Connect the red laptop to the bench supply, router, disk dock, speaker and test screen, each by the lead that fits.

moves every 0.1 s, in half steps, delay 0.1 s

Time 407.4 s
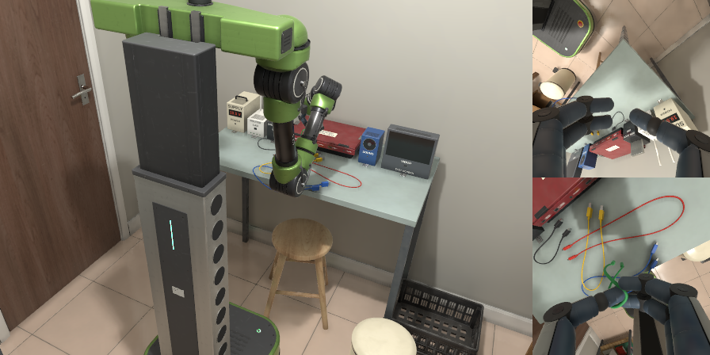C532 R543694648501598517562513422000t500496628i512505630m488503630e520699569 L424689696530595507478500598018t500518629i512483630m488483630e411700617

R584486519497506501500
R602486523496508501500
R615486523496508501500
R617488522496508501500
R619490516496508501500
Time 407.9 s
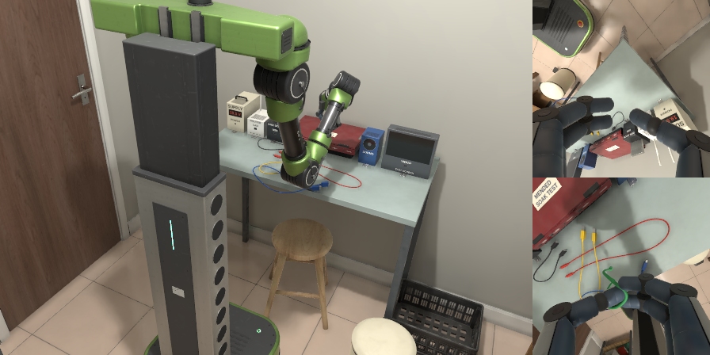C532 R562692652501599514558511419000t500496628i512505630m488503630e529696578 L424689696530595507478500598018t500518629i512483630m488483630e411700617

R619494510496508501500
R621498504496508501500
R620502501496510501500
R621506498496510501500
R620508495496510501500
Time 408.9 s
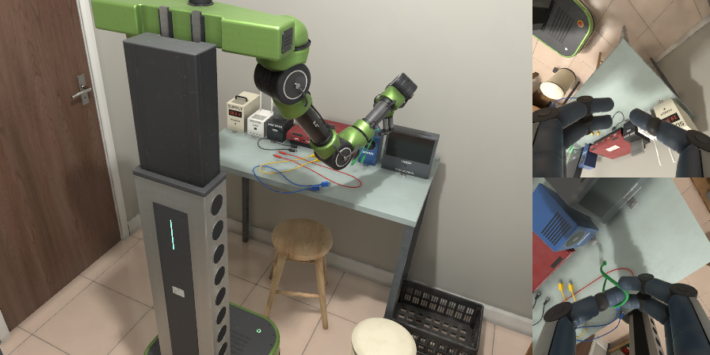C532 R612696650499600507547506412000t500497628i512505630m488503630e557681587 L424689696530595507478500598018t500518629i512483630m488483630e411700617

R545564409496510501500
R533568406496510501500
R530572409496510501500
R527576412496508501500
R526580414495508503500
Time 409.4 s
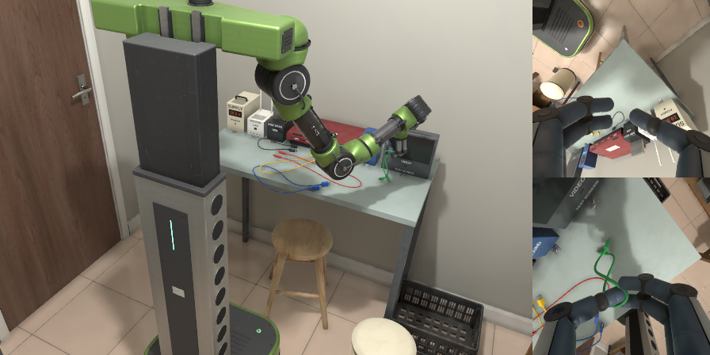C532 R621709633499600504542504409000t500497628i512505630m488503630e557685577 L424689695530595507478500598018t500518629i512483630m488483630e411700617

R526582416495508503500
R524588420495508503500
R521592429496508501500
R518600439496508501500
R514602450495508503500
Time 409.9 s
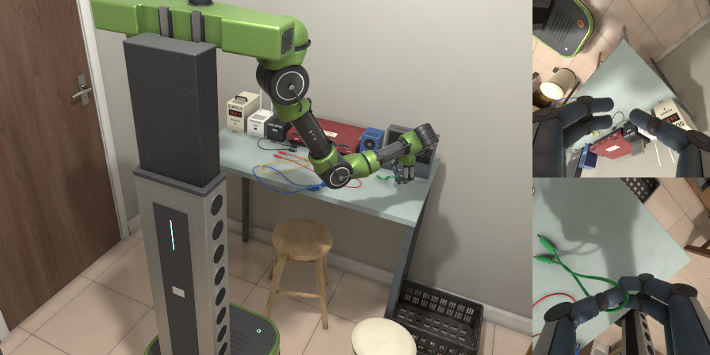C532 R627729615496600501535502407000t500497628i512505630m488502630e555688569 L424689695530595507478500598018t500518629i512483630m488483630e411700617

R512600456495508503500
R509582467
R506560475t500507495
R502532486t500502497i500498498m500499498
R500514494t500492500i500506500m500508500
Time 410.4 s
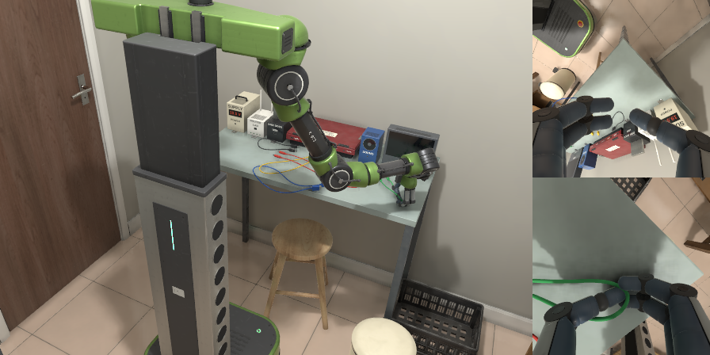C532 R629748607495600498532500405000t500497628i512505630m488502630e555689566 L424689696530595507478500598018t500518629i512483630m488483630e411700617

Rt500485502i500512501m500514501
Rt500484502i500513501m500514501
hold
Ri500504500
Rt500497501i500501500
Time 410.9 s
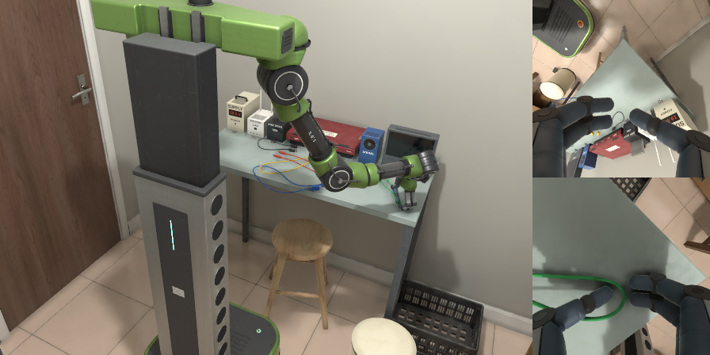C532 R630749607495600498532500405019t500481629i512518631m488517630e555689566 L424689695530595507478500598018t500518629i512483630m488483630e411700617

R497498501
R494496513
R491492522t500499501
R490476524
R492456516t500501500
R496436507
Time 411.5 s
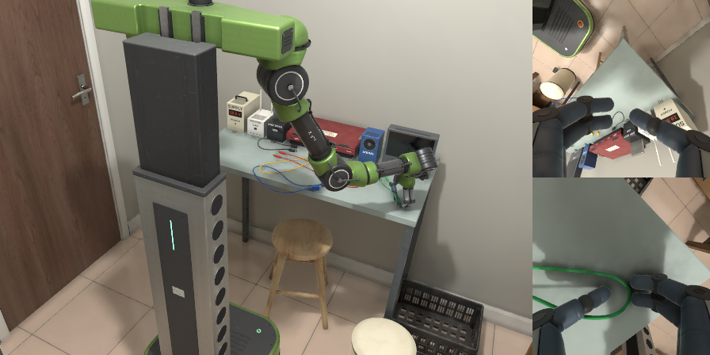C532 R628747610495600498532500405022t500479630i512518631m488518630e555689567 L424689696530595507478500598018t500518629i512483630m488483630e411700617

R496430501
R498446499
Rt500501500
R498490499
hold
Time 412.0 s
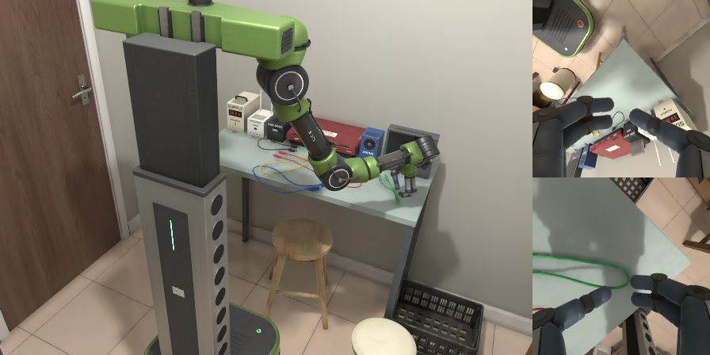C532 R628736610495600498532500405021t500480630i512518631m488518630e555689567 L424689695530595507478500598018t500518629i512483630m488483630e411700617

hold
hold
hold
hold
R496498499
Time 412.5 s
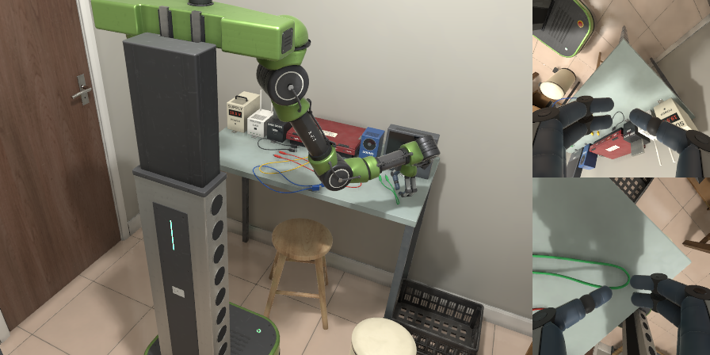C532 R628736611495600498532500405020t500481630i512518631m488518630e555689567 L424689695530595507478500598018t500518629i512483630m488483630e411700617

hold
hold
hold
R487474502t500501500
R471456505t500503498i500498499m500498499
R436456515500504500500t500502500i500498500m500498500
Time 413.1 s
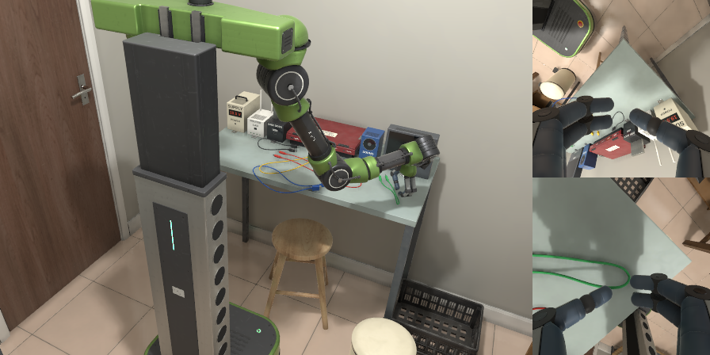C532 R628736611495600498532500405020t500481630i512518631m488518630e554689567 L424689695530595507478500598018t500518629i512483630m488483630e411700617

R405474521500508500500t500503498i500498499m500498499
R382490526499510502500t500506497i500496498m500496498
R372496530499510502500t500499501i500500501m500500501
R370498529499510502500
R370498529501510503500i500501501
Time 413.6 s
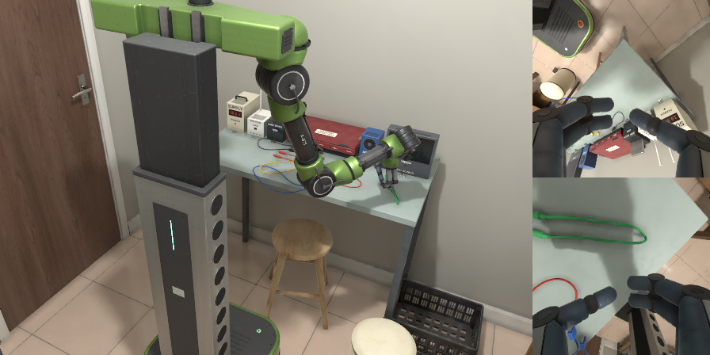C532 R612730615495600498527500404012t500486627i512515629m488515629e540696566 L424689695530595507478500598018t500518629i512483630m488483630e411700617

R370500529501510503500
R372500530501510504500
R370500529499510504500
R373500528499512502500
R373500528501512503500
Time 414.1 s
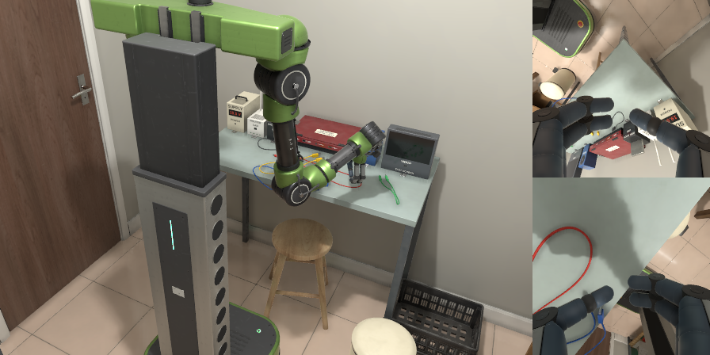C532 R581730622494600498520500402016t500483630i512516630m488516631e520700560 L424689696530595507478500598018t500518629i512483630m488483630e411700617

R373502528501510503500
R379516528501510503500
R393534524501510503500
R425548515
R458552507501504503500
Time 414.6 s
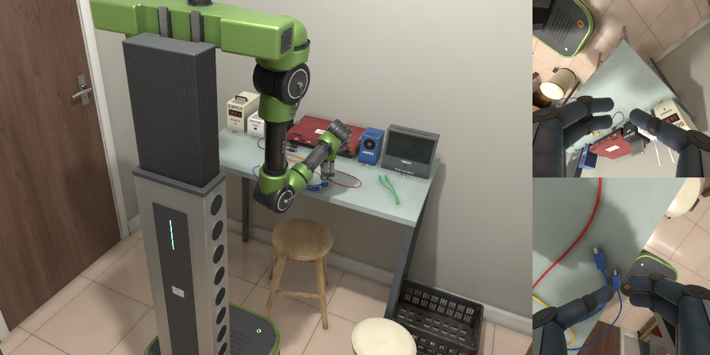C532 R555733628493600499512499401017t500483630i512516630m488516631e507701549 L424689696530595507478500598018t500518629i512483630m488483630e411700617

R485540501
hold
hold
R499500497
hold
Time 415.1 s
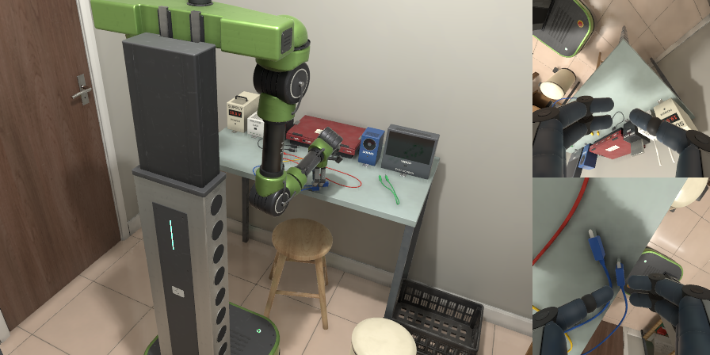C532 R550740630491600499510500400017t500483630i512516630m488516631e505701546 L424689696530595507478500598018t500518629i512483630m488483630e411700617

hold
R500514500501502496500
R502528501501502492500
R500536500
R500532500
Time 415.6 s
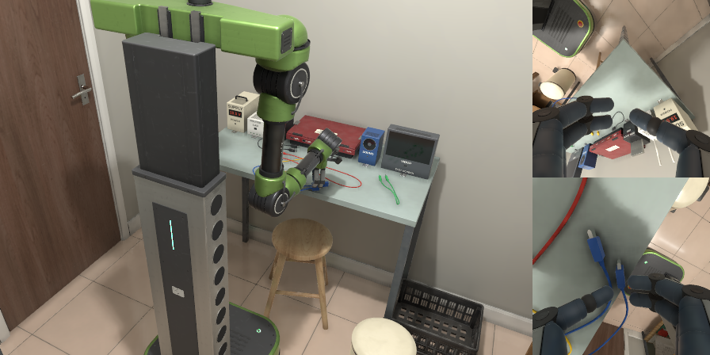C532 R550742630493600499509500400017t500483630i512516630m488516631e504701545 L424689696530595507478500598018t500518629i512483630m488483630e411700617

R499526497
R499520497
R499512497
hold
hold
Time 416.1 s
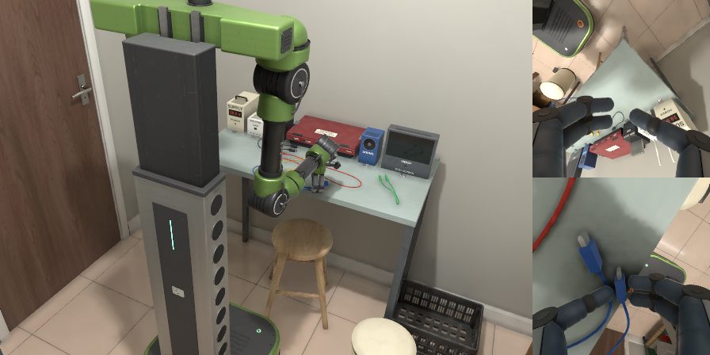C532 R550748630495600499509500400017t500483630i512516630m488516631e503701544 L424689696530595507478500598018t500518629i512483630m488483630e411700617

hold
Rt500505500i500495500m500495500
hold
Rt500505499i500495500m500495499
Rt500505500i500495500m500494500
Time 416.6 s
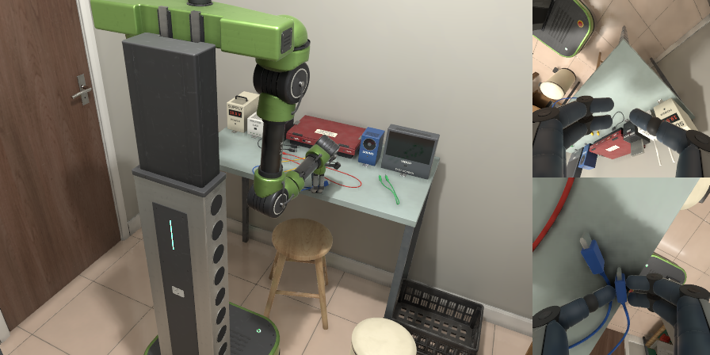C532 R550748630495600499509500400010t500486630i512513631m488513631e503700544 L424689696530595507478500598018t500518629i512483630m488483630e411700617

Rt500502498i500499499m500498499
Rt500506496i500496497m500495497
Rt500510493i500493496m500492495
Rt500511494i500492496
R507492498500498500500
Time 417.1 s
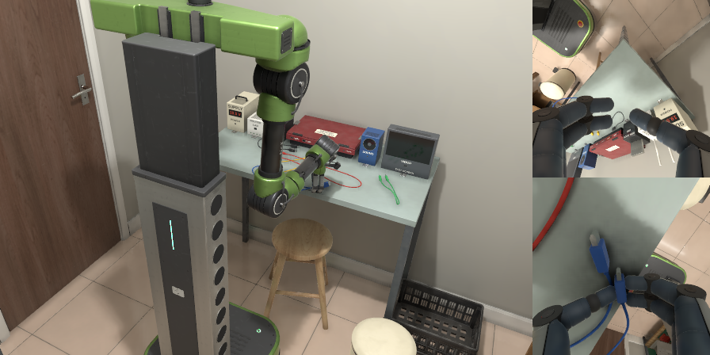C532 R550748630495600499509500400006t500488629i512511630m488511631e503701544 L424689696530595507478500598018t500518629i512483630m488483630e411700617

R518476497500494500500
R535470497500490500500
R550478495500486500500
R563490493500486500500
R570496493500486500500
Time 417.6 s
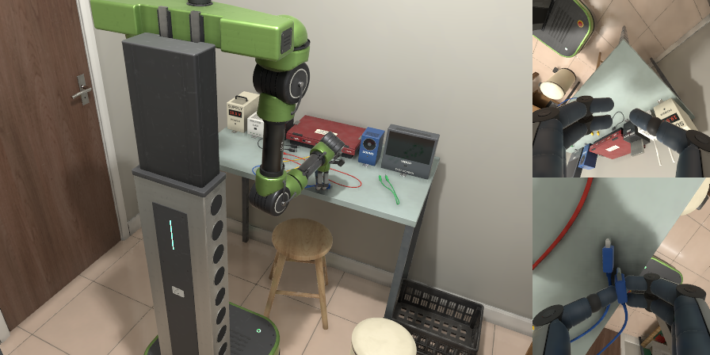C532 R554745629495600499513500401005t500489629i512511630m488511631e505701547 L424689696530595507478500598018t500518629i512483630m488483630e411700617

R571498494500486500500
R571498494500486500500
R571500494500488500500
R571500494500488500500
R563508495501488498500
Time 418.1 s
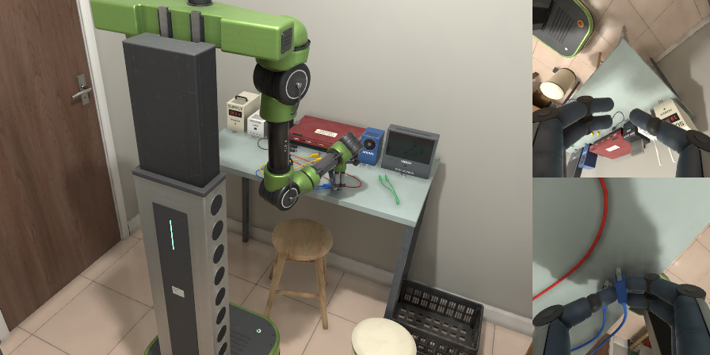C532 R570744628495600499524500403005t500489629i512511630m488511631e513701555 L424689696530595507478500598018t500518629i512483630m488483630e411700617

R546518494501488498500
R528522497t500505497i500496498m500496498
R511516497500494500500t500499500i500499500m500499500
R505506497500498500500t500498500i500501500m500501500
Rt500498500i500503500m500503500
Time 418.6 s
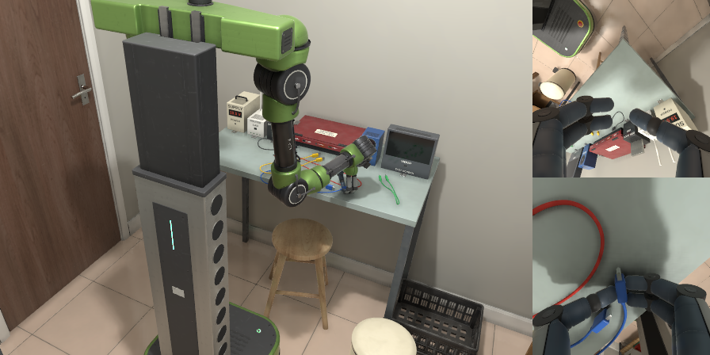C532 R580747628495600499531500405007t500488629i512512630m488512631e519700560 L424689696530595507478500598018t500518629i512483630m488483630e411700617

Rt500497500i500504500m500504500
Rt500495500i500506500m500505500
Ri500504500
hold
hold
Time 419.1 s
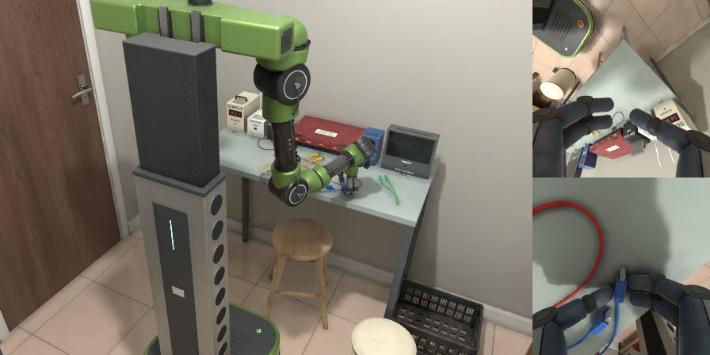C532 R580748628495600499531500405018t500482629i512517631m488517631e519700560 L424689696530595507478500598018t500518629i512483630m488483630e411700617

hold
R498490499
R498474499
R498452499t500501500i500499500m500499499
R501436498
R499440497
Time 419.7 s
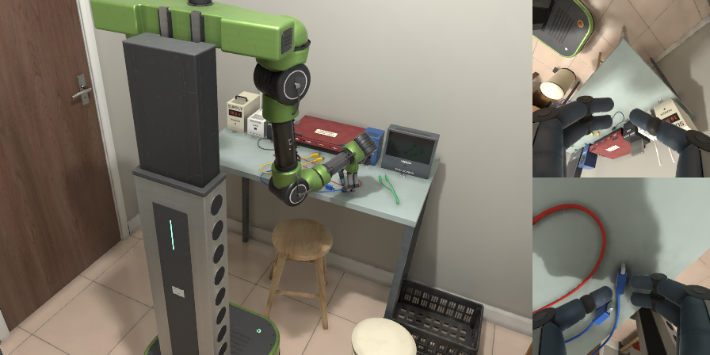C532 R580743628495600499531500405019t500482629i512518631m488517631e520700560 L424689696530595507478500598018t500518629i512483630m488483630e411700617

R499460497
hold
hold
hold
hold
hold
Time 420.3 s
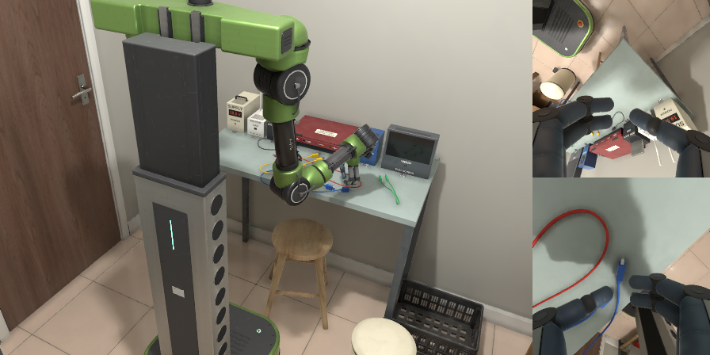C532 R580736628495600499531500405018t500482629i512517631m488517630e521700561 L424689696530595507478500598018t500518629i512483630m488483630e411700617

hold
R501500498
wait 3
R509476505501498496500
R518456510504492493500t500502499i500498499m500499500
R523456512508472488500t500500501i500499500m500500501
R522474509511452480500t500502499i500498499m500498499
R522488509513436473500t500500501i500500501m500499500
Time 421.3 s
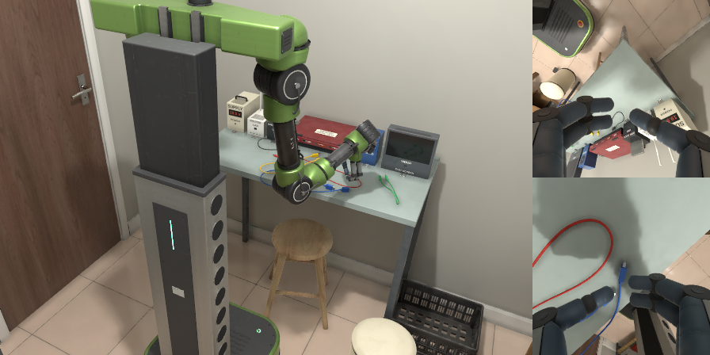C532 R582731629499600500536501407016t500483629i512516630m488517630e523700563 L424689696530595507478500598018t500518629i512483630m488483630e411700617

R520496511515432467500
R520498511512430464500
R520500511508432463500
R520498511505432460500
R520500511504434457500
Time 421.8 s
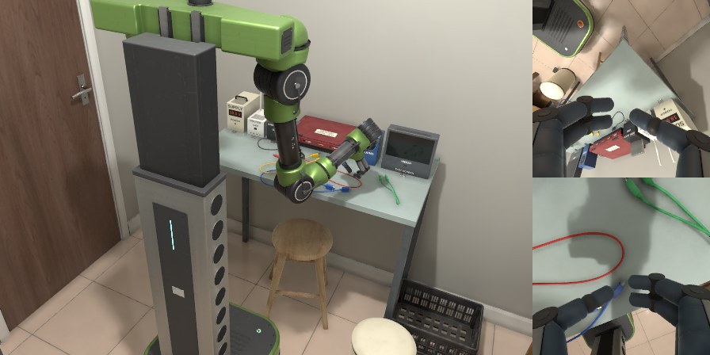C532 R587730632519597513575494434016t500483630i512516631m488516630e524700563 L424689696530595507478500598018t500518629i512483630m488483630e411700617

R520500511502434454500
R520500509500436454500
R522500509497436453500
R522500509493438451500
R522500511487438451500
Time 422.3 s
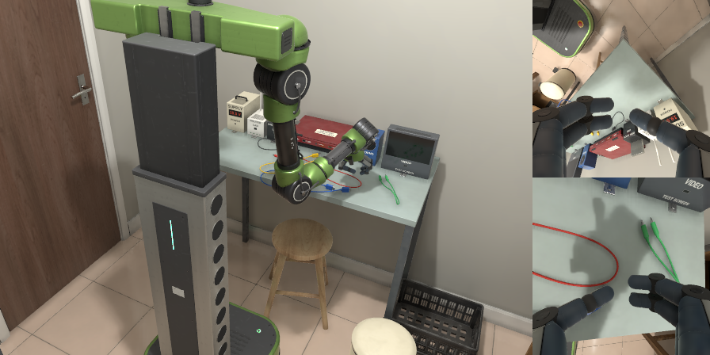C532 R593730635540587529591467476016t500483630i512516631m488516630e522700562 L424689696530595507478500598018t500518629i512483630m488483630e411700617

R523500512482440452500
R523500514473440455500
R523500514468442456500
R525498514463444458500
R525498513460444462500
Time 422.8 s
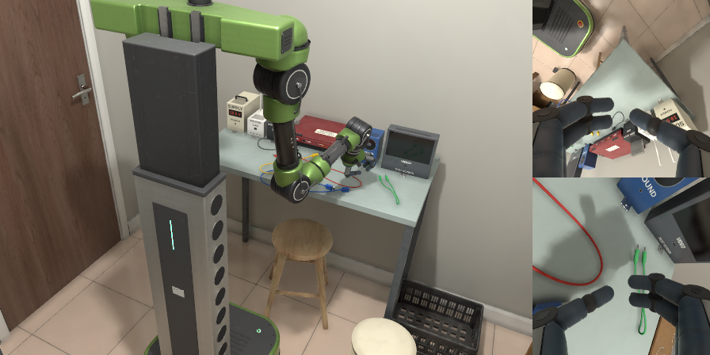C532 R598730637552577538578439517016t500483630i512516631m488516630e522700564 L424689696530595507478500598018t500518629i512483630m488483630e411700617

R527498513459442465500
R527498513457440469500
R527498513458438474500
R527498513458436480500
R527498513456436488500
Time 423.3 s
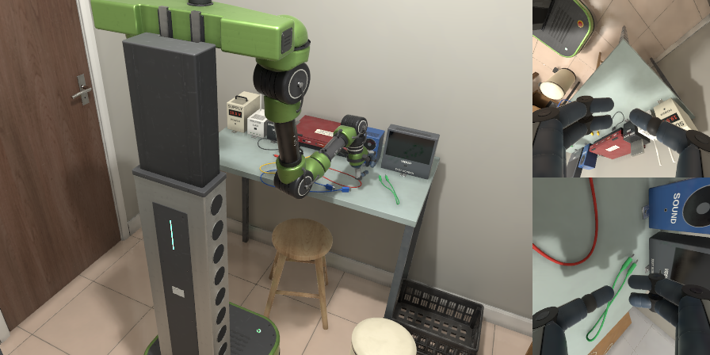C532 R604730641555574539542435563016t500483630i512516631m488516630e524699569 L424689696530595507478500598018t500518629i512483630m488483630e411700617

R527496513454438493500
R527496513452438499500
R527496513453438503500
R527496513454436506500
R525496513455436508500
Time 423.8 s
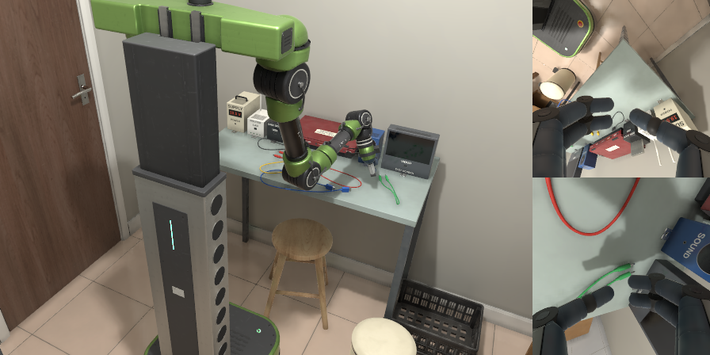C532 R610730644540585535497463593016t500483630i512516631m488516630e532695577 L424689696530595507478500598018t500518629i512483630m488483630e411700617

R525498513457434509500
R525498513461432510500
R525500513465430512500
R525502513467428512500
R525506513469428511500
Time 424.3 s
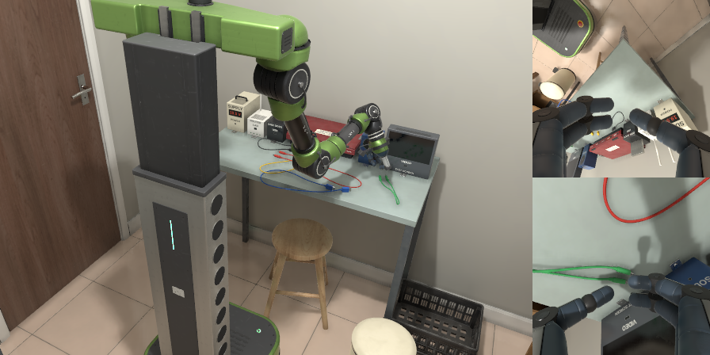C532 R615730647521595523457487589016t500483630i512516631m488516630e540690586 L424689696530595507478500598018t500518629i512483630m488483630e411700617

R523510512472426510500
R522514511477426507500
R518518510482424505500
R515524507489422501500
R511526506494424500500
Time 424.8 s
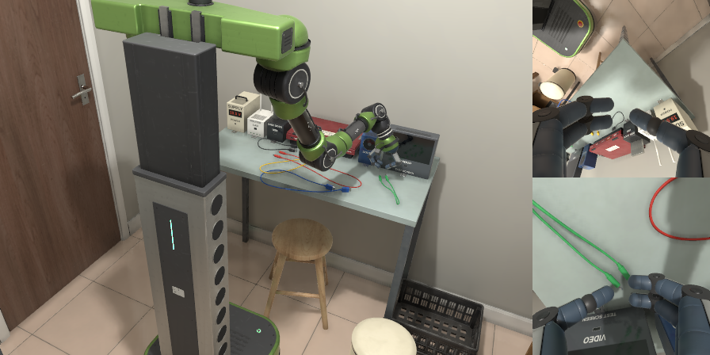C532 R620733650503600507414499551016t500483630i512516631m488516630e545686591 L424689696530595507478500598018t500518629i512483630m488483630e411700617

R506532502498440499500
R504534501501458498500
R501526498501478498500
R501514498
hold
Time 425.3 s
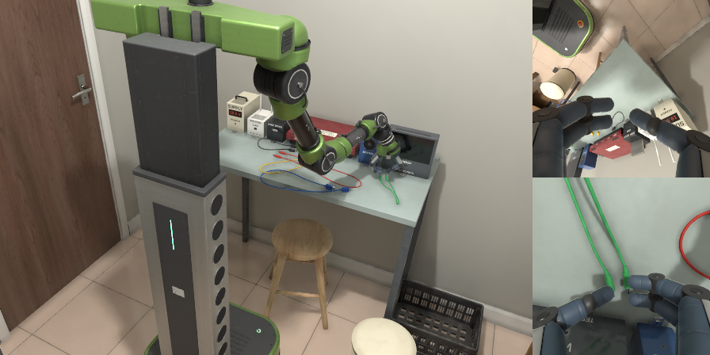C532 R622739651500600505401500513016t500483630i512516631m488516630e544688588 L424689695530595507478500598018t500518629i512483630m488483630e411700617

R498500499
hold
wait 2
R491498501500498500500
R485496506502496501500
R485496506
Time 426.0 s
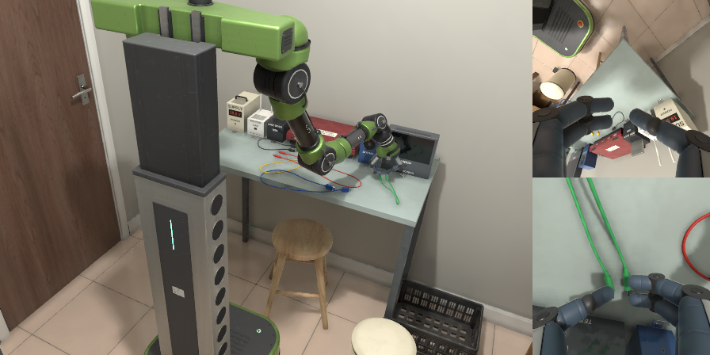C532 R622741651501600505401500511016t500483630i512516631m488516630e544688588 L424689696530595507478500598018t500518629i512483630m488483630e411700617

hold
R496498501500498500500
hold
hold
hold
